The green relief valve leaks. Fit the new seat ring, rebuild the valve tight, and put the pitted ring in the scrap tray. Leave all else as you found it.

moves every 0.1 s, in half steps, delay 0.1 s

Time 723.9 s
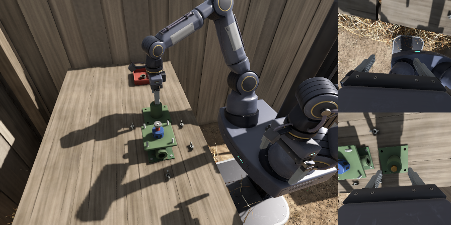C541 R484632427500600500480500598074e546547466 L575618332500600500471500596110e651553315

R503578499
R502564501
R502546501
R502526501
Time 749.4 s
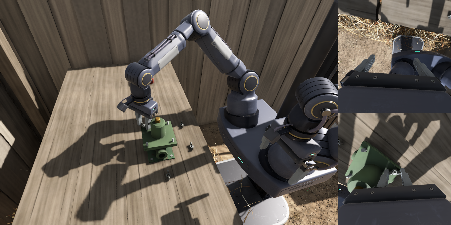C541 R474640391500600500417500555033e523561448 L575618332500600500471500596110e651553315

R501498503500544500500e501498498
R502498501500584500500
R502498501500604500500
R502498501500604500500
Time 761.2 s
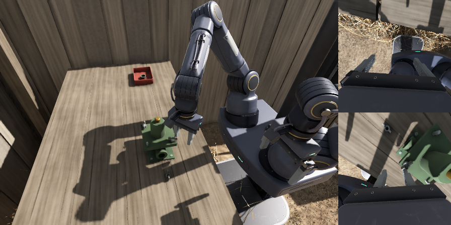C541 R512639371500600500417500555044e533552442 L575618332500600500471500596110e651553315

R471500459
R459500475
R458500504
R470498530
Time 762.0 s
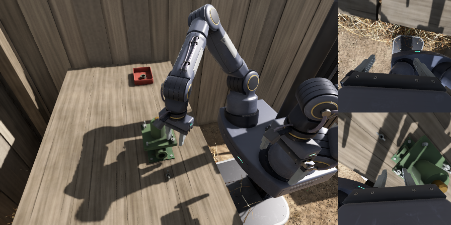C541 R505639372500600500417500555044e530554440 L575618332500600500471500596110e651553315

R543498495e508496502
R530498470
R509500455
R486500451
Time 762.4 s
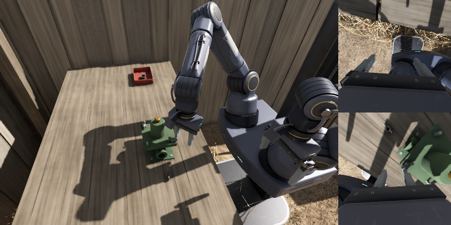C541 R513639370500600500417500555044e532553441 L575618332500600500471500596110e651553315

R467500463
R456498480
R461498512
R474500534
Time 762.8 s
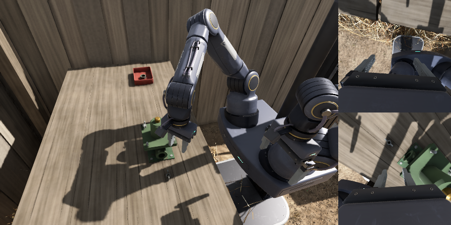C541 R505639363500600500417500555043e528557434 L575618332500600500471500596110e651553315

R496500549
R514500552
R518498536
hold
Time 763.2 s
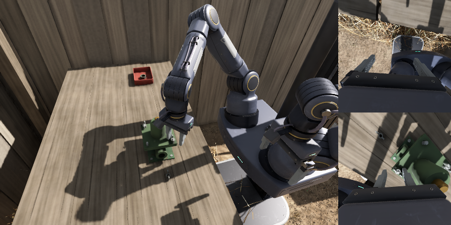C541 R505640372500600500417500555044e530555441 L575618332500600500471500596110e651553315

hold
hold
R524500505
R544500506
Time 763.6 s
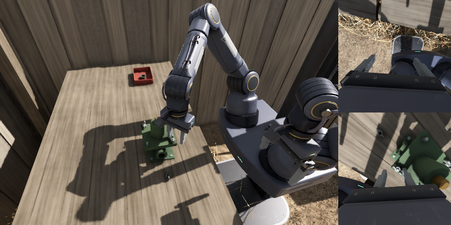C541 R506640373500600500417500555044e531554442 L575618332500600500471500596110e651553315

R542498487
R526498466
R503498453
R481500453
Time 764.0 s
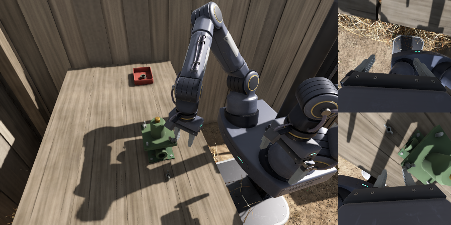C541 R513640369500600500417500555044e532553440 L575618332500600500471500596110e651553315

R462500468
R455500491
R462500519
R475500537
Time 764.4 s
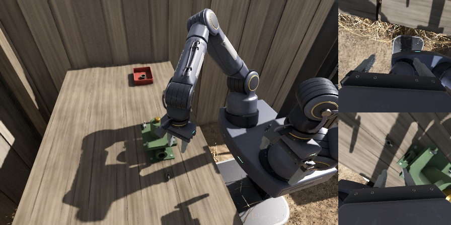C541 R505640364500600500417500555043e529557434 L575618332500600500471500596110e651553315

R479498537
R483498525e495502520
R496498521
R512498521500500500460
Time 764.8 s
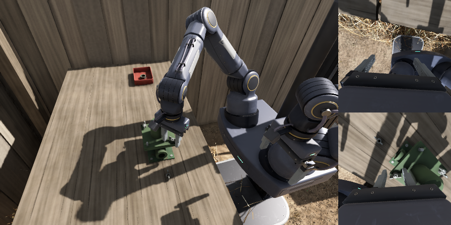C541 R500640370500600500417500555044e528556439 L575618332500600500471500596110e651553315

R513498513500500500460
R506500505500500500460
hold
R502498501500500500490
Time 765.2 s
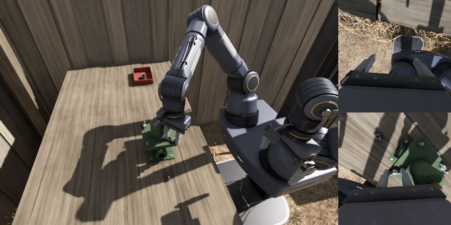C541 R502640372500600500417500555033e529555441 L575618332500600500471500596110e651553315

R502498501500500500490
R502498501500508500490
R502498501500544500500
R502498501500584500500
R502500501500602500500
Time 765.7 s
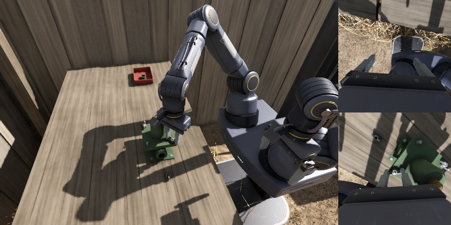C541 R502640372500600500425500566033e530555440 L575618332500600500471500596110e651553315

R502500501500600500500
R502498501500576500500
R502498501500554500500
R502498501499542502500
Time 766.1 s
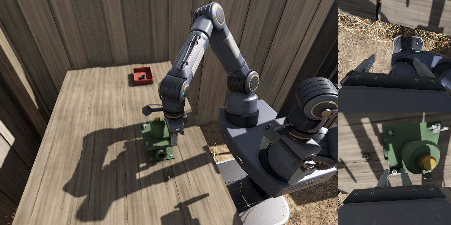C541 R502640372500600500485500599033e534552437 L575618332500600500471500596110e651553315

R502498501499538502500e503498499
R502498501500524500500
hold
hold
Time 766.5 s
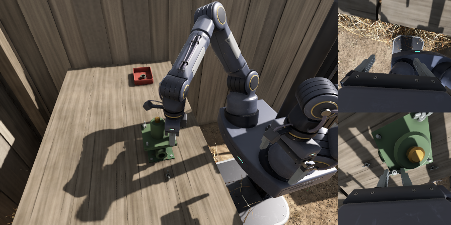C541 R502640372500600500510500600033e535551437 L575618332500600500471500596110e651553315

R503498499500502500511
hold
hold
hold
hold
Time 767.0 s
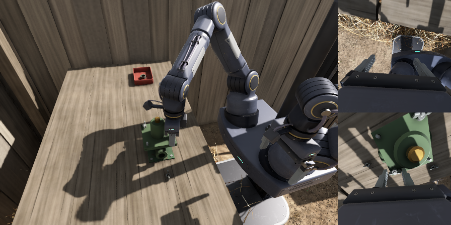C541 R502640372500600500511500599044e535551437 L575618332500600500471500596110e651553315

R501500503
R501496503
R501480503
R500464496
R495462464500494500500
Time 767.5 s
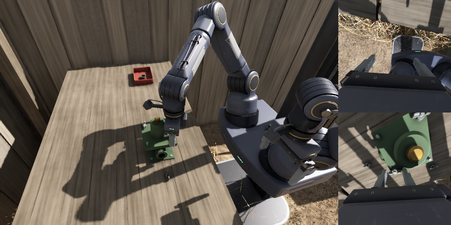C541 R502637372500600500511500599044e536551437 L575618332500600500471500596110e651553315

R492472431500488500500
R489498410500482500500
R486524406500478500500
R489546423499476502500
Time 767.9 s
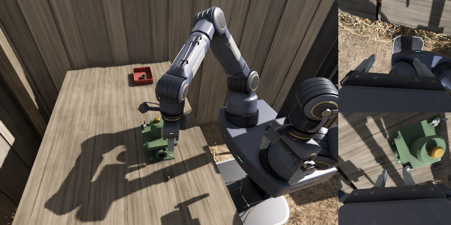C541 R500633359500600500503500600044e532555427 L575618332500600500471500596110e651553315

R494558445499476502500
R496554471497480501500
R498548486497486501500
R500534496500492500500
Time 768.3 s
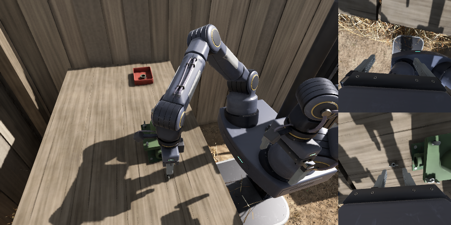C541 R498644346500600500486500599044e528564415 L575618332500600500471500596110e651553315

R501518503
R500508504
R501502503
hold
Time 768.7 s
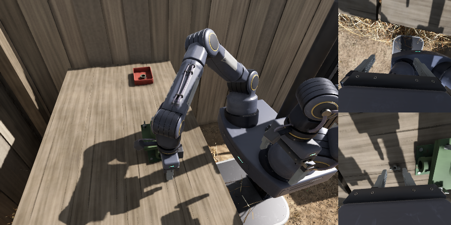C541 R498650345500600500482500598044e526566414 L575618332500600500471500596110e651553315

hold
R501520503
R501538503500502500500
R501536503
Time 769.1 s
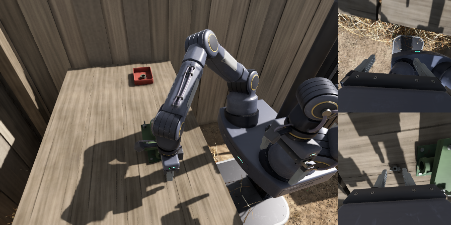C541 R498653345500600500483500598044e526566413 L575618332500600500471500596110e651553315

R501520503497502501500
R501508503
hold
hold
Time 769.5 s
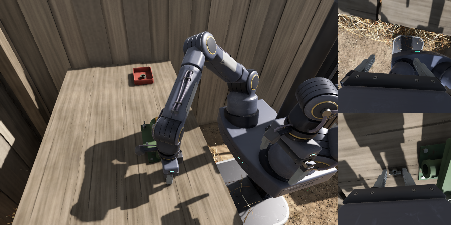C541 R498657345500600500484500599044e525568413 L575618332500600500471500596110e651553315

R502498501500500500474
hold
hold
hold
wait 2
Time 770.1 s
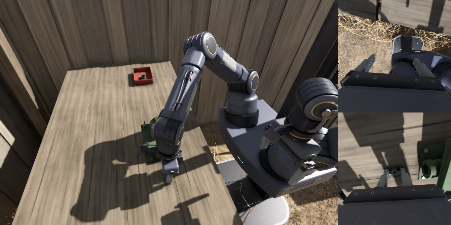C541 R498657345500600500484500599033e525568412 L575618332500600500471500596110e651553315

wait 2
R501488503
R499472506
R486446520
R471428537500498500500e499480538
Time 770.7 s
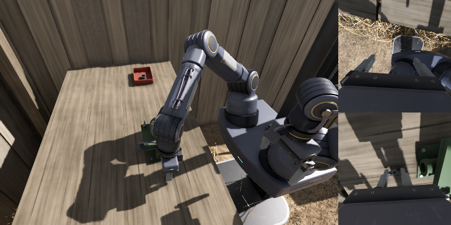C541 R498653346500600500484500599033e525567413 L575618332500600500471500596110e651553315

R454420556e496480549
R444418568500498500500
R446432569500496500500
R452450561
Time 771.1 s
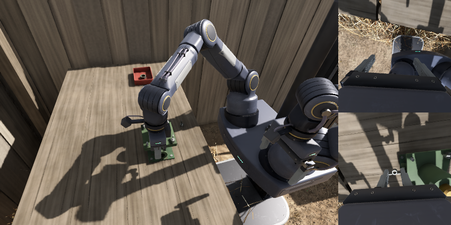C541 R487636358500600499482501598033e526562424 L575618332500600500471500596110e651553315

R460478549502498501500
R471502537502498501500
R485514521
R496514507
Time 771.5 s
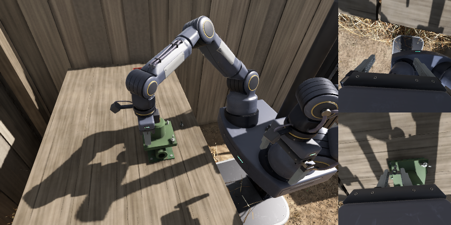C541 R479633367500600500480500598033e525561430 L575618332500600500471500596110e651553315

hold
hold
hold
R502502501
R502506501
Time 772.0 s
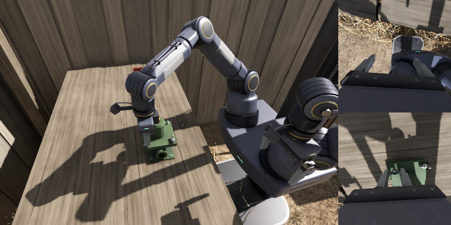C541 R479635368500600500480500598033e524561430 L575618332500600500471500596110e651553315

R500508500
R500506500
hold
R502500501
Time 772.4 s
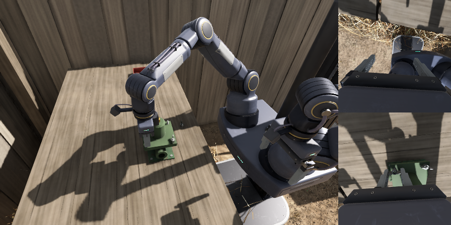C541 R479636367500600500480500598033e524562430 L575618332500600500471500596110e651553315

R504500502
hold
R501500503
R501504503
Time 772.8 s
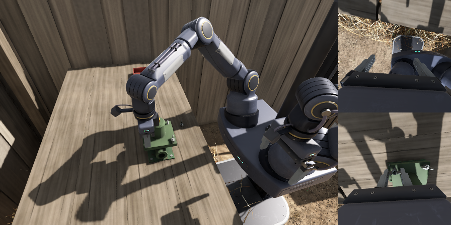C541 R479637367500600500480500598033e524562430 L575618332500600500471500596110e651553315

R502508501
R502510501
R502508501
hold
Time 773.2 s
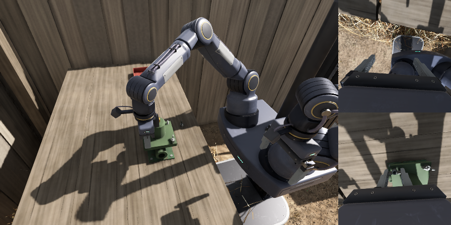C541 R479639367500600500480500598033e523562430 L575618332500600500471500596110e651553315

R502500501
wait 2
R502500501500544500500
R502500501500586500500
R502500501500600500500
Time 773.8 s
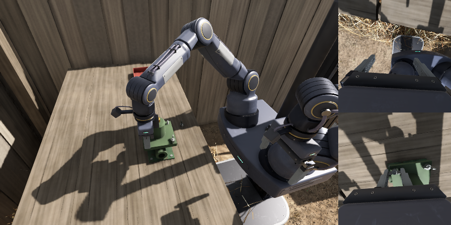C541 R479639367500600500494500600033e524562429 L575618332500600500471500596110e651553315

R502500501500598500511e510494489
R502500501500562500500
R502500501500522500500
hold
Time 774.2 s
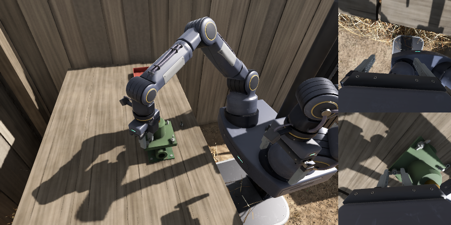C541 R479639367500600500554500584038e526560427 L575618332500600500471500596110e651553315

R502498501500492500500
R502498501500456500500
R501498503500418500500
R500498500500398500500
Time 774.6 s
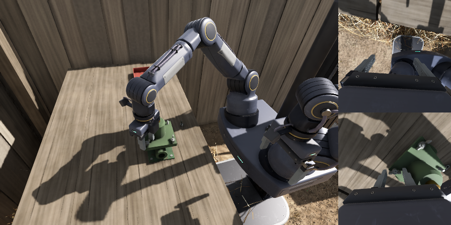C541 R479639367500600500544500590044e526561427 L575618332500600500471500596110e651553315

R503498499500394500500
R511498501500398500500
R520500505500398500500
R530498512500398500500e493500532
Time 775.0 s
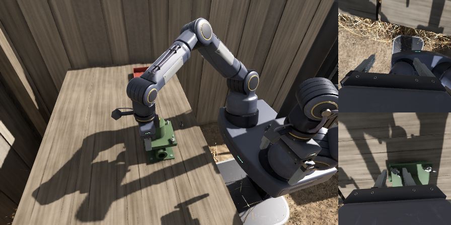C541 R480639367500600500468500595044e523562430 L575618332500600500471500596110e651553315

R537498516500404500500
R537498503500442500500
R536500482500480500500
R522500460
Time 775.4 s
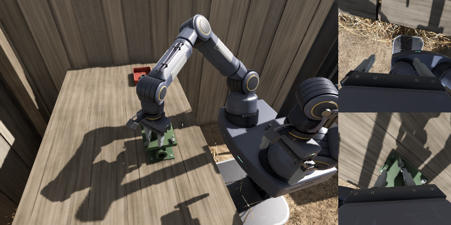C541 R486639369499600500418499557044e523562436 L575618332500600500471500596110e651553315

R503498450
R477498457
R460498469
R457500496
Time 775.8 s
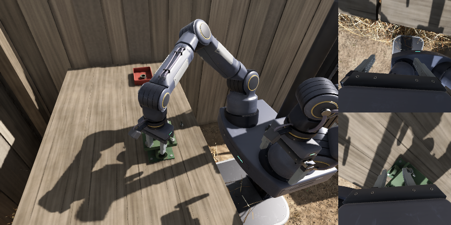C541 R487639360500600500417500555044e521565428 L575618332500600500471500596110e651553315

R466500523
R485500544
R505500554
R528498547500500500500
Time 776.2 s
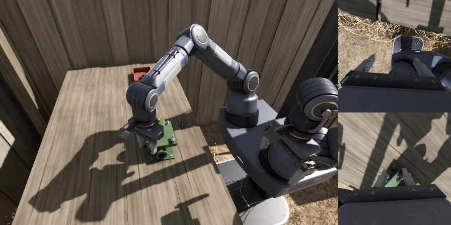C541 R480639362500600500417500555044e520567429 L575618332500600500471500596110e651553315

R544498533
R545498504
R536500478
R517500457
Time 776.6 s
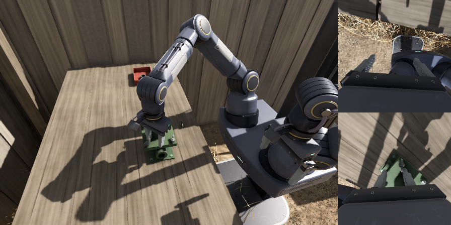C541 R487639368500600500417500556044e523561435 L575618332500600500471500596110e651553315

R495498448
R471500459e479532461
R458500477e478532473
R457500505e485520495
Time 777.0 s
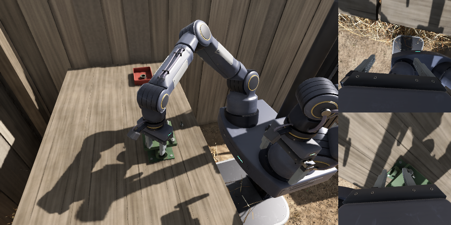C541 R486639359500600500417500555044e521565428 L575618332500600500471500596110e651553315

R468498529e493506514
R490498547
R512498553
R535498542
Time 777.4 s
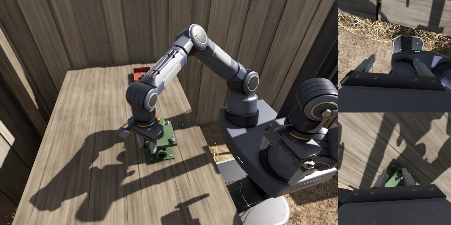C541 R480639364500600500417500555044e520565432 L575618332500600500471500596110e651553315

R547500526
R545500495
R530498470
R510498453
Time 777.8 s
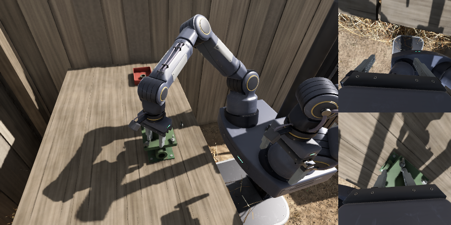C541 R487640368500600500417500556044e523562435 L575618332500600500471500596110e651553315

R487498449
R468500462
R457500483
R460500513
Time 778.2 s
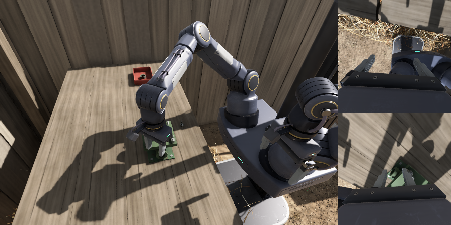C541 R485639359500600500417500556044e521566427 L575618332500600500471500596110e651553315

R474498534
R496498549
R514500552
R515500537
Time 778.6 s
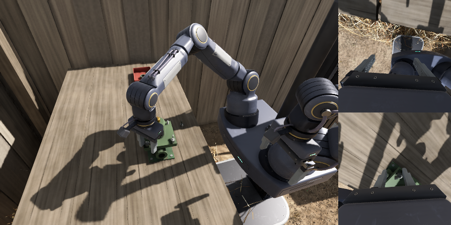C541 R480640364500600500417500555044e520566430 L575618332500600500471500596110e651553315

R509498513
hold
hold
R521498506
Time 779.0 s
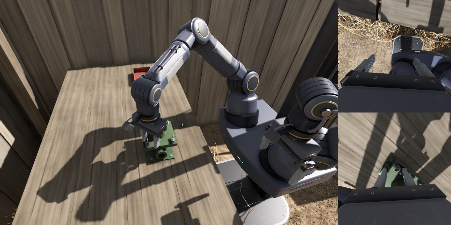C541 R482640368500600500417500555044e521564434 L575618332500600500471500596110e651553315

R541498507e510486516
R542498487
R528500467
R506500452
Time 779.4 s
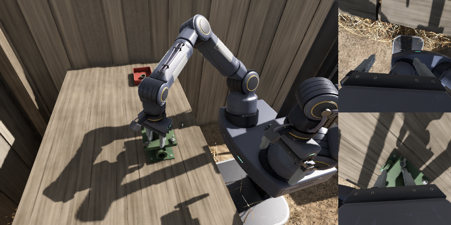C541 R488640368500600500417500556044e523562435 L575618332500600500471500596110e651553315

R482500451
R463498466
R454498488
R462498519
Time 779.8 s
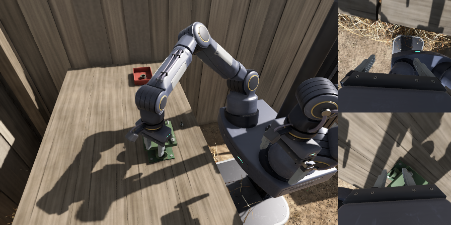C541 R485640359500600500417500555044e520566427 L575618332500600500471500596110e651553315

R475500537
R479500537
R483498525
R496498521
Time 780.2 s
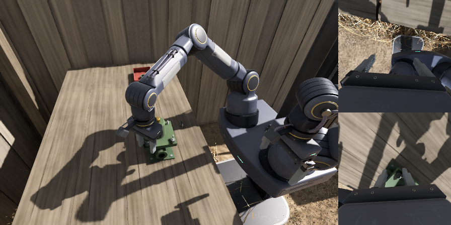C541 R478640363500600500417500556044e519567429 L575618332500600500471500596110e651553315

R510498521500500500460
R511498514500500500460
R505498507500500500460
R504500502500500500462
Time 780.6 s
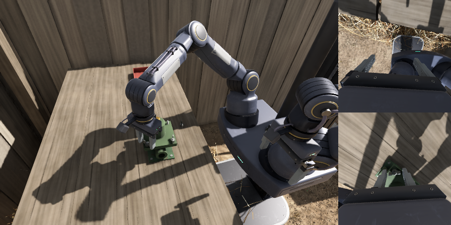C541 R478640367500600500417500556038e519566432 L575618332500600500471500596110e651553315

hold
hold
R501500503500506500500
R501500503500544500500
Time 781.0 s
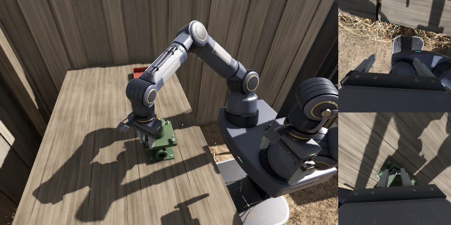C541 R479640367500600500417500556033e519566432 L575618332500600500471500596110e651553315

R501500503500586500500
R502500501500602500500e512490490
R504500502500602500500
R504500502500580500500
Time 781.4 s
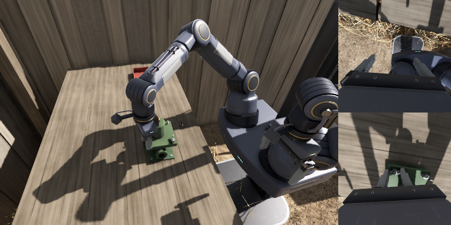C541 R478640367500600500465500594033e521564431 L575618332500600500471500596110e651553315

R504500502500554500500
R504500502500540500500
R502500501500536500500
R503500499500522500500
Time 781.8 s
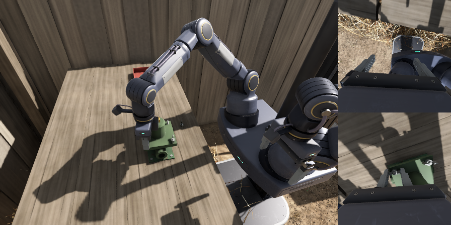C541 R478640367500600500505500600033e524562429 L575618332500600500471500596110e651553315

hold
hold
R503500499500502500511
hold
hold
